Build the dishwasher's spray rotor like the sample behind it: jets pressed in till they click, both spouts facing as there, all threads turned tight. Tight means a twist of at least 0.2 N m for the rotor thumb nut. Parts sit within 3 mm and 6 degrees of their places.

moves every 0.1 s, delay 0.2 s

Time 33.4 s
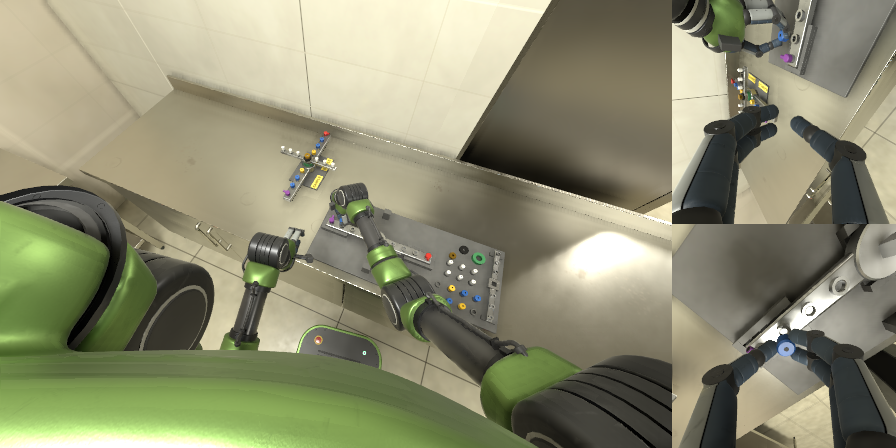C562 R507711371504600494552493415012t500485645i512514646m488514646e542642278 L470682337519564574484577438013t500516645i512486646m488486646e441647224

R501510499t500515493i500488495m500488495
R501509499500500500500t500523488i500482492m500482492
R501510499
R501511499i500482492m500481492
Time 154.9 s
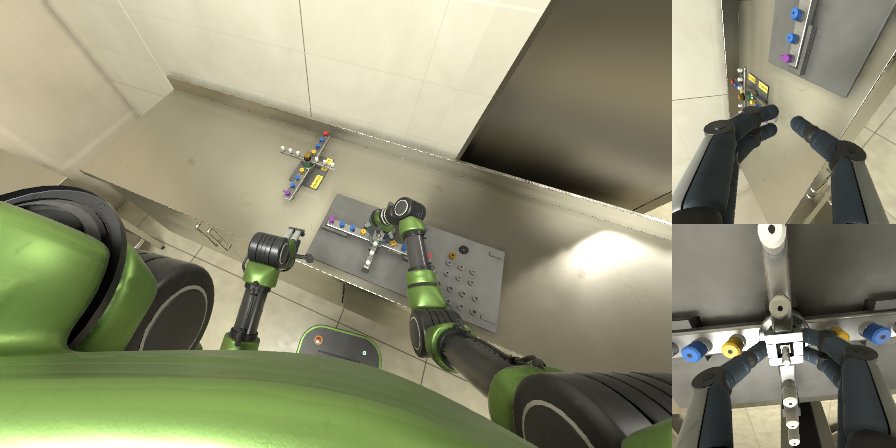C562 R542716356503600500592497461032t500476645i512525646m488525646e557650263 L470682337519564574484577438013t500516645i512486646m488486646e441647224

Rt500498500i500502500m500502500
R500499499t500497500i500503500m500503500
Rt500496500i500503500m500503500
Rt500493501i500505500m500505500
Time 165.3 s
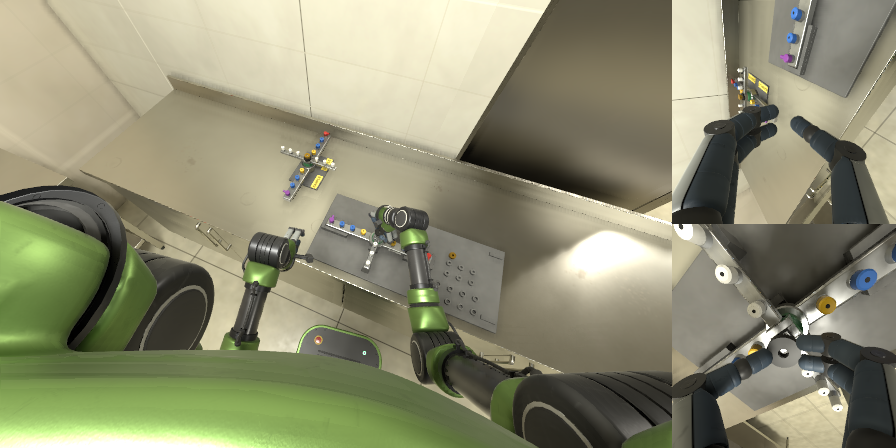C562 R542708355496600506557507418023t500480628i512520630m488521631e557653251 L470682337519564574484576438013t500516645i512486646m488486646e441647224

hold
R501499499
hold
Rt500512493i500492497m500491497
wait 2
R500500498
hold
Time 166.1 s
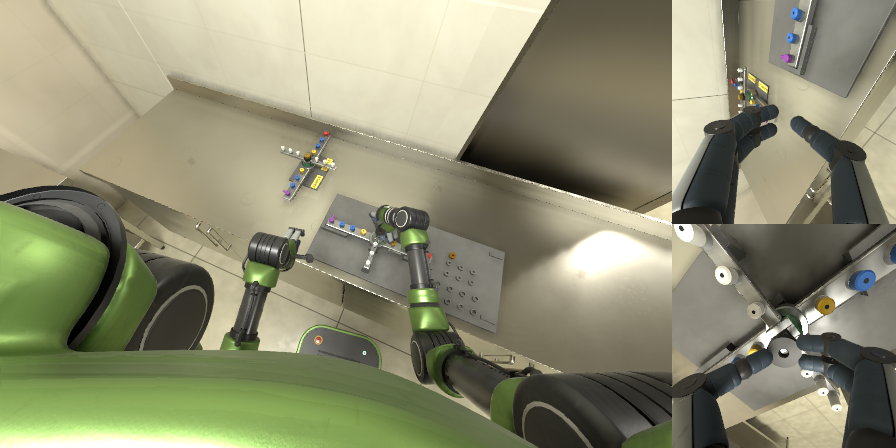C562 R543708355496600506557507418023t500481627i512520631m488522631e557653251 L470682337519564574484577438013t500516645i512486646m488486646e441647224

hold
R500499499
hold
R500500499
R500501500500500498500
R500503500501500498500
R500504500501500498500
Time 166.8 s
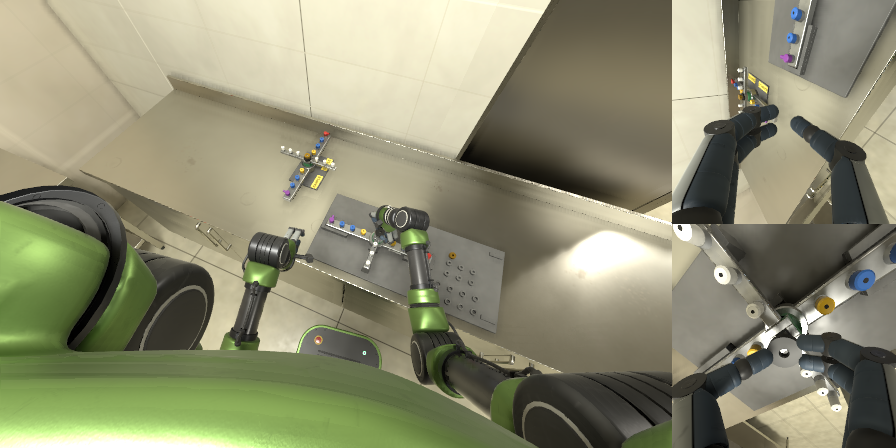C562 R543708355496600506557507418023t500481627i512521631m488522631e557653251 L470682337519564574484577438013t500516645i512486646m488486646e441647224

R499504499
R499504499
R500505499
R500506499
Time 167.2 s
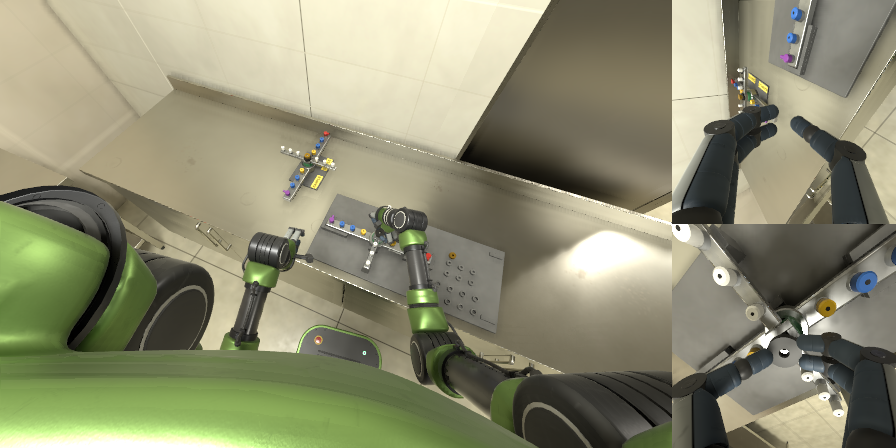C562 R543709356498600507557507418023t500481627i512521631m488522631e557653251 L470682337519564574484577438013t500516645i512486646m488486646e441647224

R500508499
R500510499
R500510499
R500509499
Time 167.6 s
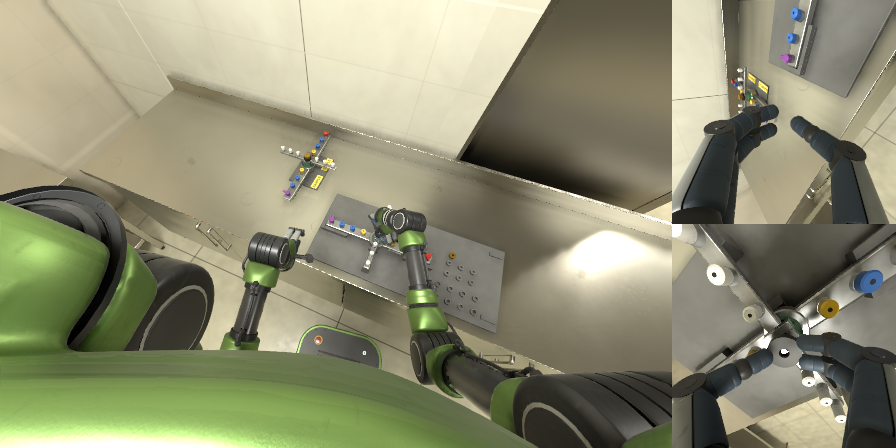C562 R543711356498600507557507418023t500481627i512521631m488522631e557653251 L470682337519564574484577438013t500516645i512486646m488486646e441647224

R500506499
R500504499
Rt500506497i500495498m500494498
Rt500501500i500499500m500499500
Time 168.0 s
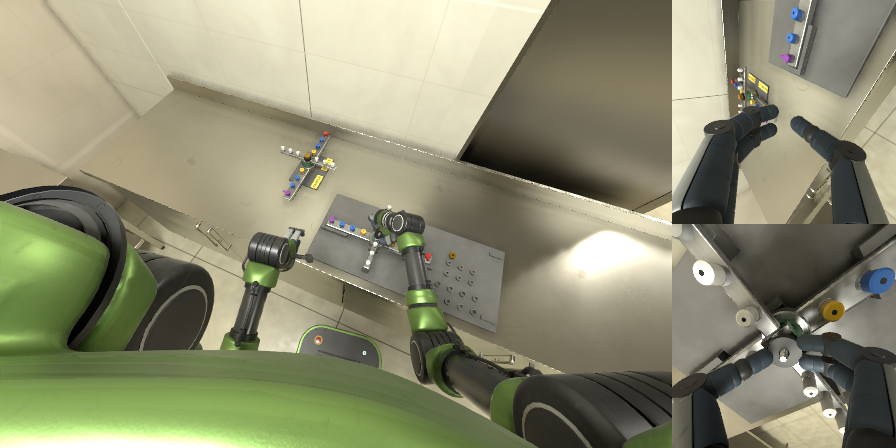C562 R543715356498600507557507418023t500481627i512521631m488522631e557653251 L470682337519564574484577438013t500516645i512486646m488486646e441647224

R500499499t500499500i500501500m500501500
Rt500497500i500503500m500503500
Rt500496500i500505500m500505500
Rt500492501i500508500m500507500
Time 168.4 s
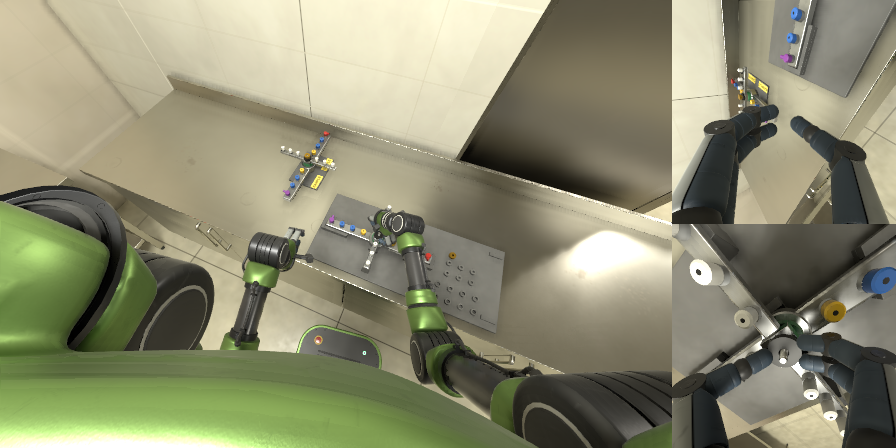C562 R543715356498600507557507418025t500480627i512521631m488522631e557653251 L470682337519564574484577438013t500516645i512486646m488486646e441647224

Rt500492501
Rt500493501
Rt500496501m500502499
hold
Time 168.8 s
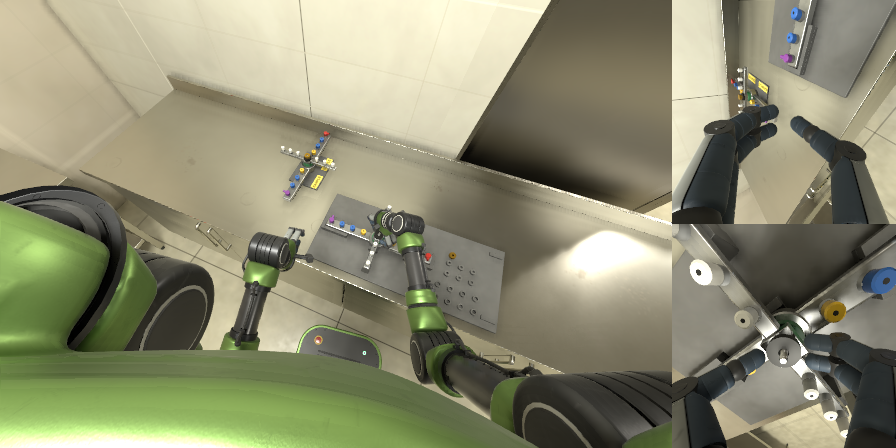C562 R543715356498600507557507418040t500472628i512528631m488529631e557653251 L470682337519564574484577438013t500516645i512486646m488486646e441647224

hold
R500494499i500501499
R500487499
R500476499
R500469498
R500467499
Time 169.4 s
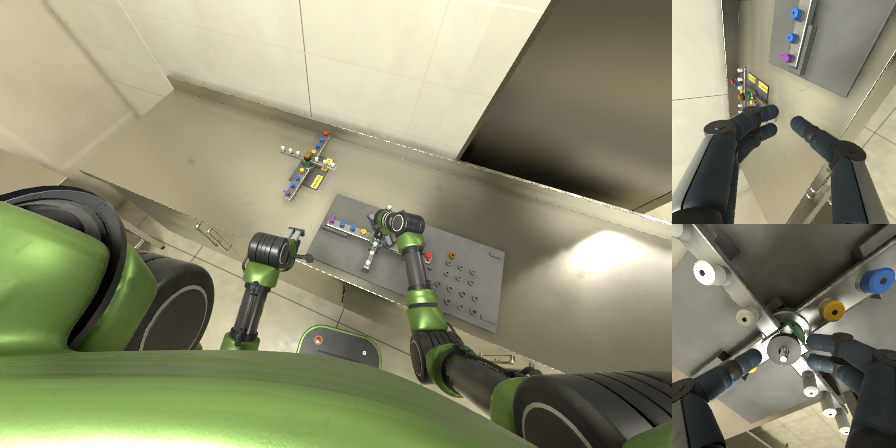C562 R543714356498600507557507418044t500469629i512530631m488530630e557653251 L470682337519564574484576438013t500516645i512486646m488486646e441647224

R500471499
R500481499
hold
hold
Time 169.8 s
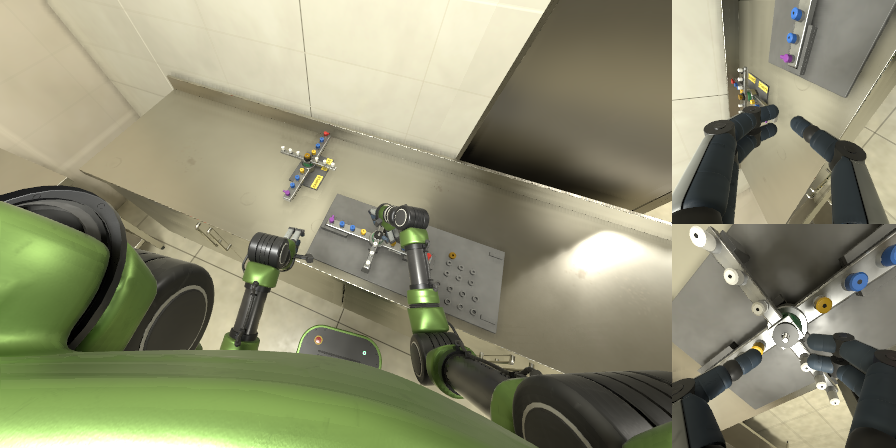C562 R543705356498600507557507418044t500469629i512530630m488530630e557653251 L470682337519564574484577438013t500516645i512486646m488486646e441647224

hold
hold
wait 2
Rt500498502i500501502m500501502
Rt500488511i500511510m500511510
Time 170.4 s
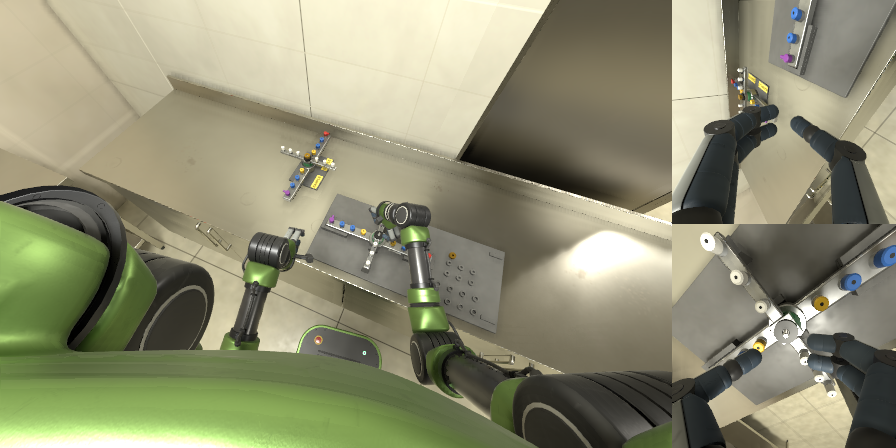C562 R543702355498600507557507418044t500469629i512530630m488530630e557653251 L470682337519564574484577438013t500516645i512486646m488486646e441647224

Rt500472516i500527516m500527516
Rt500464514i500533514m500532514
Rt500470506i500527507m500527507
Rm500514501
Rt500493499i500509499m500509499
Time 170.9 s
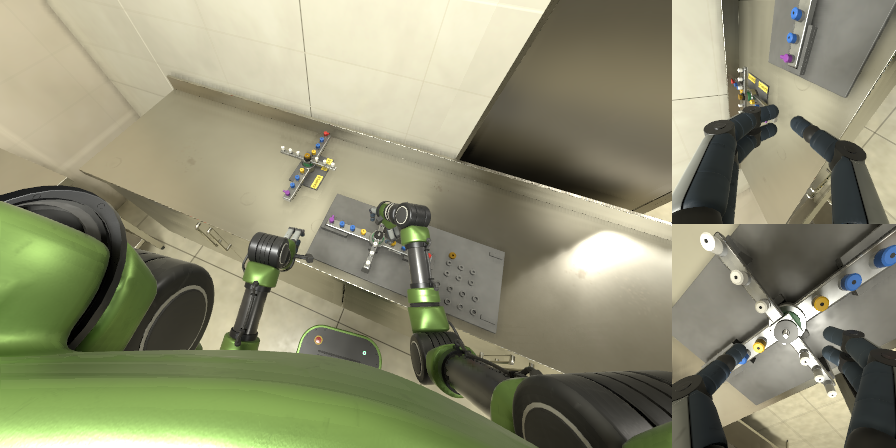C562 R543702355498600507557507418096t500443645i512556646m488556646e557653251 L470682337519564574484576438013t500516645i512486646m488486646e441647224

hold
hold
R508496498500499500500t500508500i500492500m500491500
R517493496t500512500i500488500m500488500
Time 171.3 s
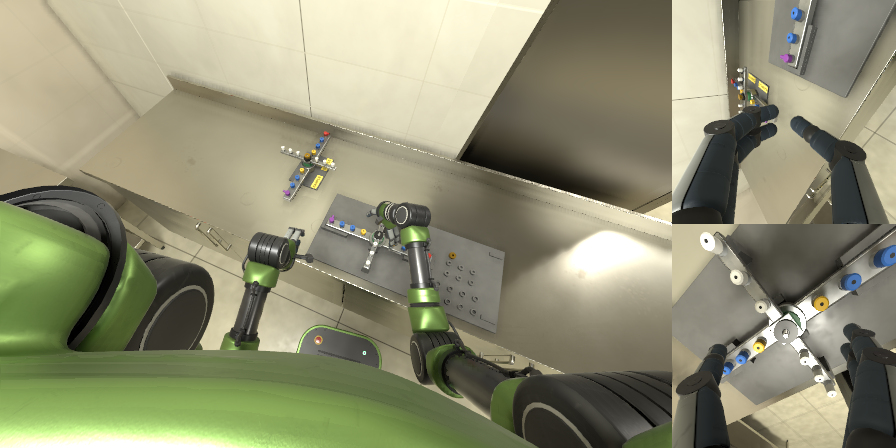C562 R543702355498600507557507418126t500425646i512573647m488573647e557653251 L470682337519564574484577438013t500516645i512486646m488486646e441647224

R532497493499498499500t500511499i500489499m500489499
R545506489498497499500t500510499i500490499m500490499
R554513488497497498500t500511500i500489500m500489500
R559516487497497499500t500512500i500488500m500488500
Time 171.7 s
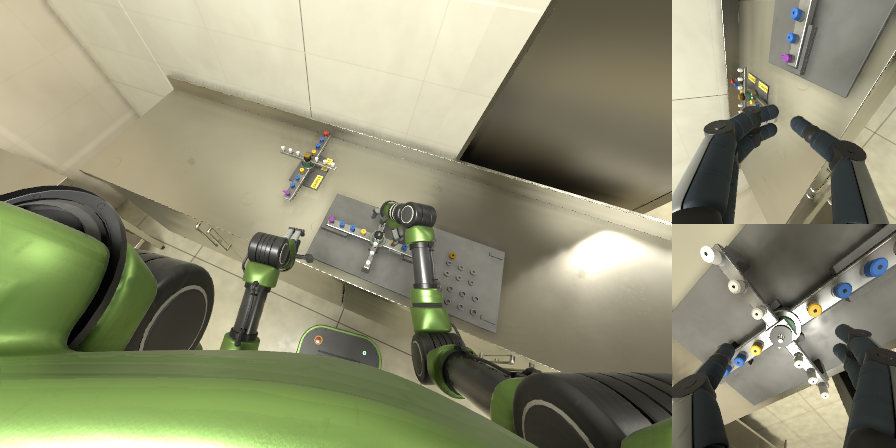C562 R547700355498600507558507419108t500436646i512562647m488562647e558653250 L470682337519564574484577438013t500516645i512486646m488486646e441647224

R561516486498497498500t500512500i500488500m500488500
R562516486498496498500t500512500i500489500m500488500
R562517486498496498500t500512500i500488500m500488500
R561516486497496499500t500512500i500488500m500488500
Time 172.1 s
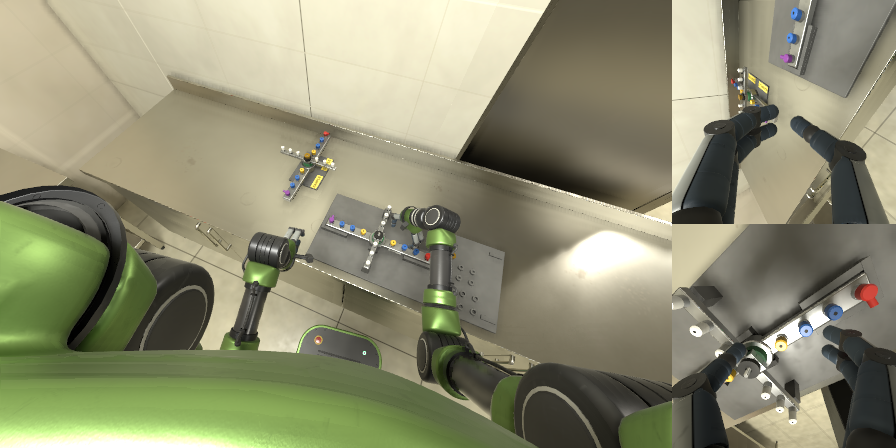C562 R566705351499600504561503421081t500450645i512549647m488548647e560653250 L470682337519564574484577438013t500516645i512486646m488486646e441647224

R561517486497497499500t500512500i500488500m500488500
R561517486497497498500t500512500i500488500m500488500
R561516487498497498500t500503500i500498500m500498500
R559516487498496498500t500511497i500491498m500491498
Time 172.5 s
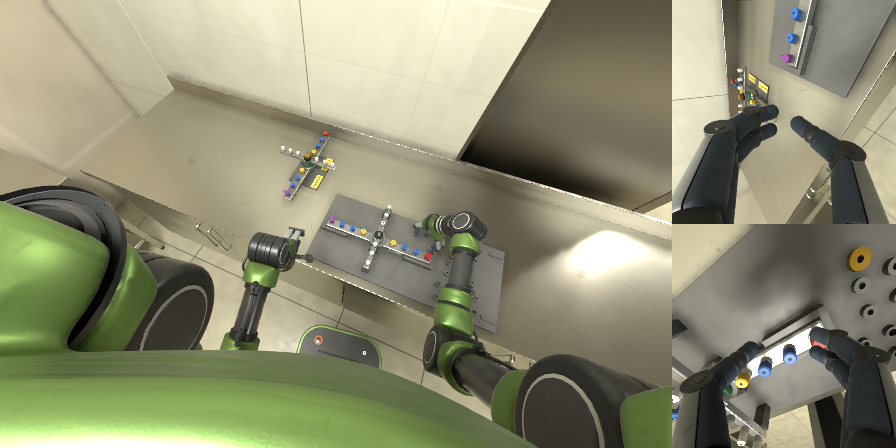C562 R586711346500600501564500423053t500464646i512535647m488534647e565653252 L470682337519564574484577438013t500516645i512486646m488486646e441647224

R554514488498497498500t500502500i500498500m500499500
R546513489498497498500t500510498i500492499m500492499
R533512492t500500501i500498501m500499501
R522512495t500506499i500495499m500495499
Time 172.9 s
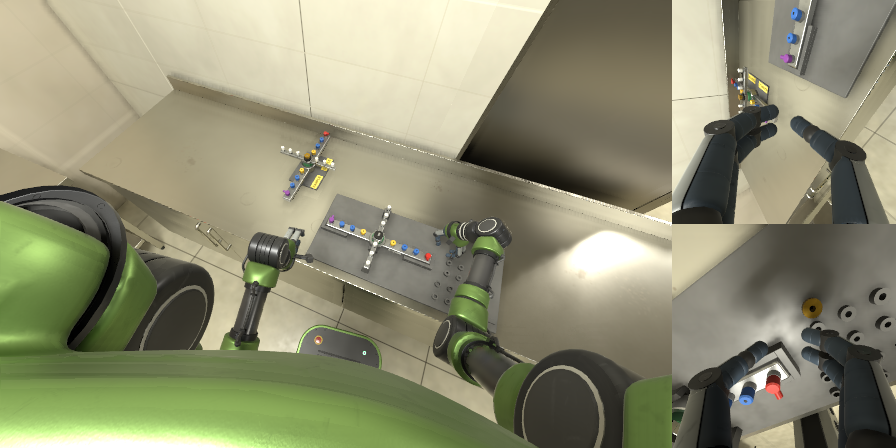C562 R604716343502600499567498426036t500474644i512527646m488527646e572651257 L470682337519564574484577438013t500516645i512486646m488486646e441647224

R510509497t500497501i500501500m500501500
R504504498
Ri500502501m500502501
hold
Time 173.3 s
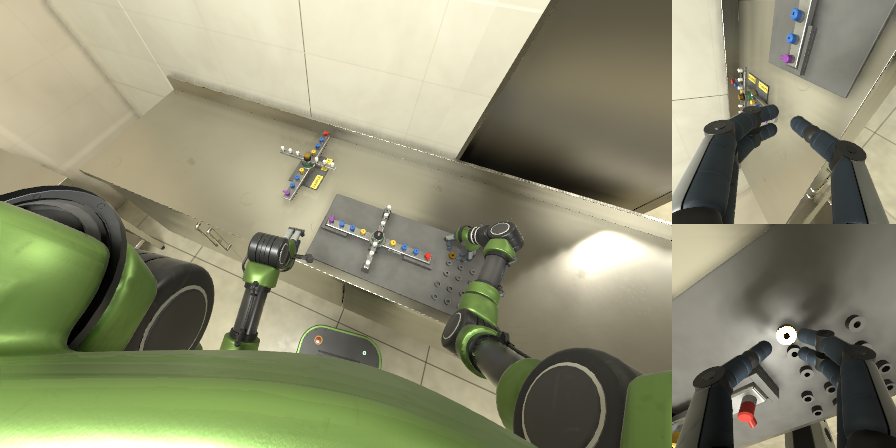C562 R616721340503600497568496427028t500478644i512523646m488523646e576649260 L470682337519564574484577438013t500516645i512486646m488486646e440647224

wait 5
R499499500
hold
hold
R500505499
R500511499499500500500
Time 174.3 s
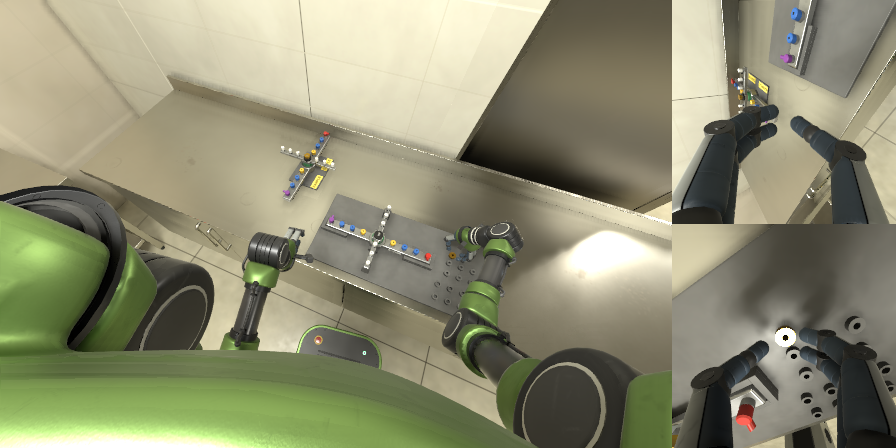C562 R616721340503600497568496427033t500474645i512525647m488525647e576649260 L470682337519564574484577438013t500516645i512486646m488486646e441647224

R500515499
R500514500t500503500i500495500m500496500
R500511500t500504500m500495500
R500508500t500504500i500494500m500495500
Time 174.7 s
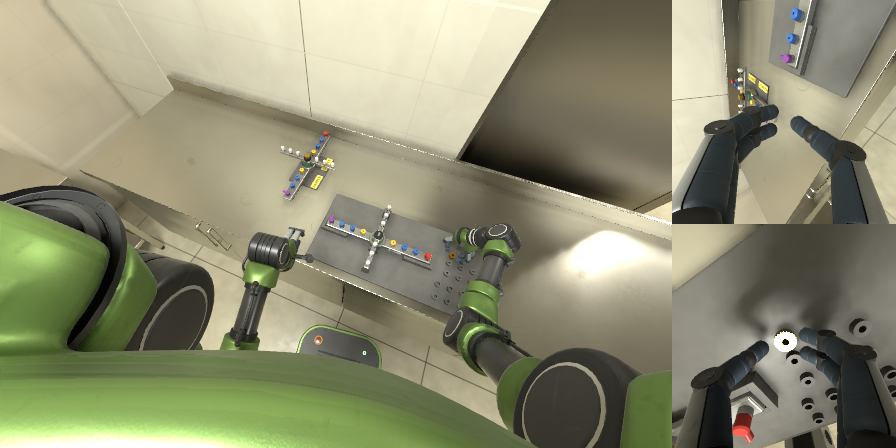C562 R616725340503600496568495427033t500475645i512525647m488525647e577649261 L470682337519564574484577438013t500516645i512486646m488486646e441647224

Rt500504500i500494500m500495500
Rt500504500i500495500m500495500
Rt500504501i500494500m500495500
Rt500499501i500494500m500495500
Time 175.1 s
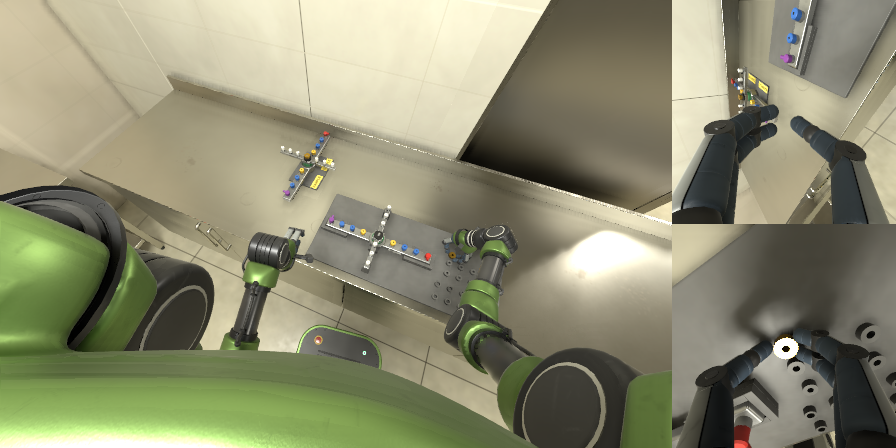C562 R616728341503600496568495427022t500479645i512518647m488519647e578648262 L470682337519564574484577438013t500516645i512486646m488486646e441647224

R500496498t500502499i500497499m500498499
R498491499500499500500t500507497i500495497m500495497
R492485500500496500500t500512496i500493497m500493497
R482481503500492500500t500508497i500496498m500496498
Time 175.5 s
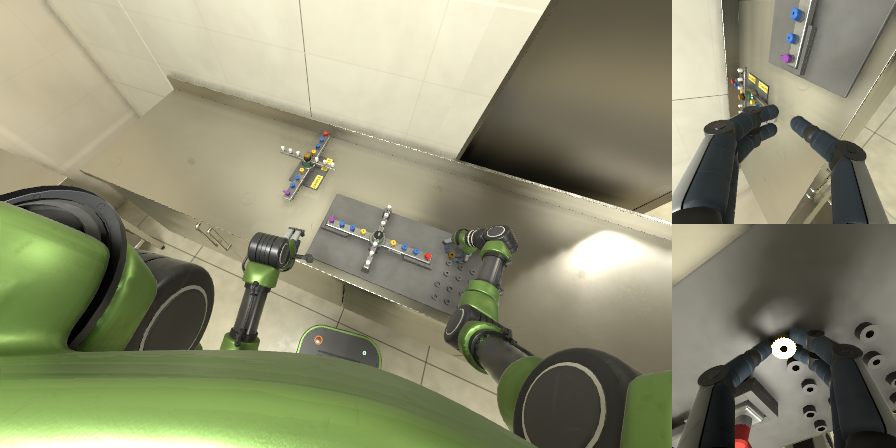C562 R616727340503600497568495427019t500480646i512515647m488516647e578648262 L470682337519564574484577438013t500516645i512486646m488486646e441647224

R468479505500485500500
R455478508500479500500t500506498m500495498
R441477510500473500500i500495498
R432475513500468500500t500506498i500493498m500493498
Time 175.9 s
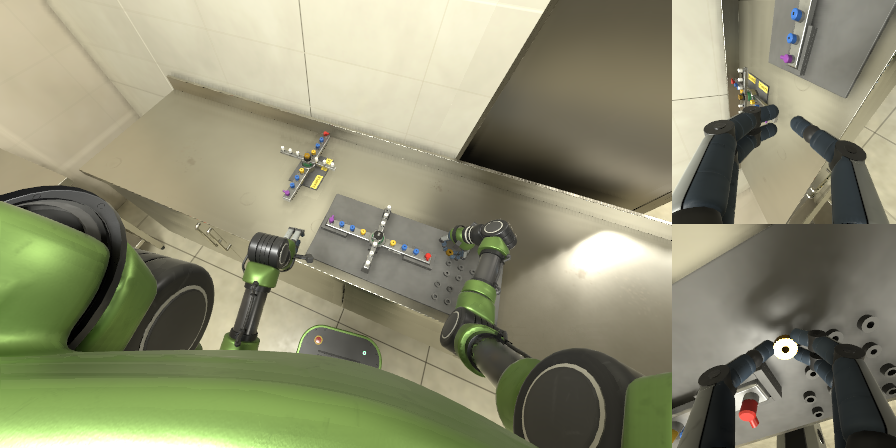C562 R609721342504600497576495435017t500482645i512516647m488517646e575649261 L470682337519564574484577438013t500516645i512486646m488486646e440647224

R425475514500465500500t500507498m500492498
R421477515500463501500t500509497i500492497
R419479515499462501500
R419480515499462501500
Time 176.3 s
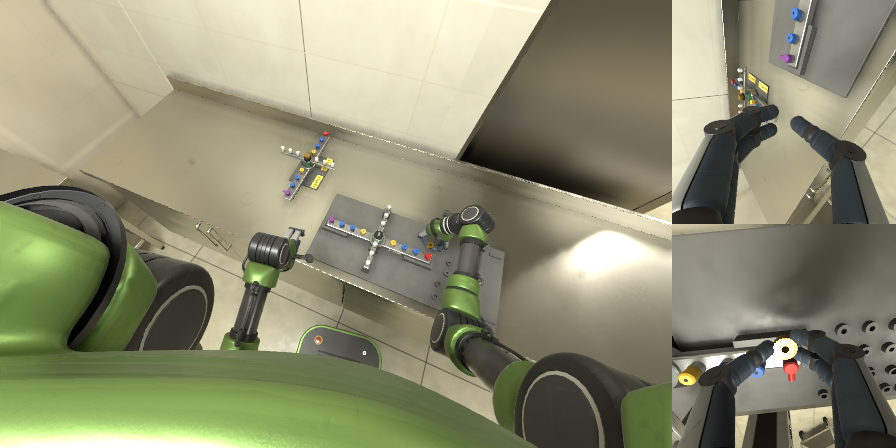C562 R587713346505600499594495466017t500482645i512515647m488516646e569650261 L470682337519564574484577438013t500516645i512486646m488486646e441647224

R424482514499464501500m500492497
R430484512500467501500
R440487511500471501500
R449491509500476501500
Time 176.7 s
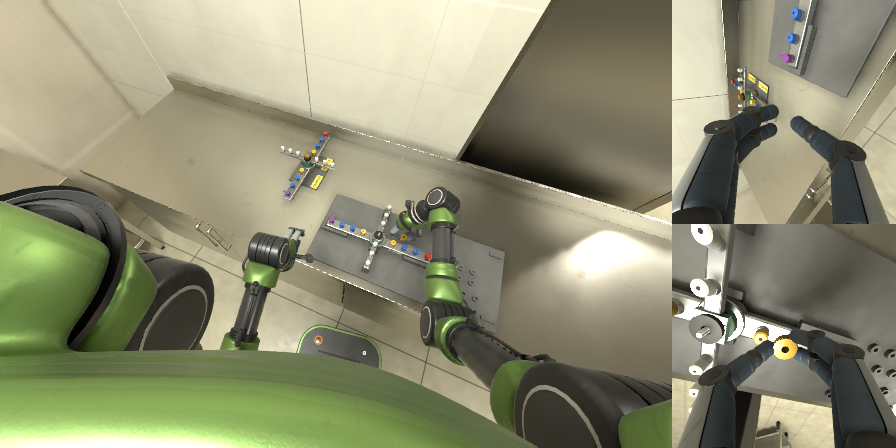C562 R564708351505600500600495503016t500482645i512515646m488516646e563649266 L470682337519564574484577438013t500516645i512486646m488486646e441647224

R461495507500481501500
R471498504500487501500
R483499503500492501500
hold
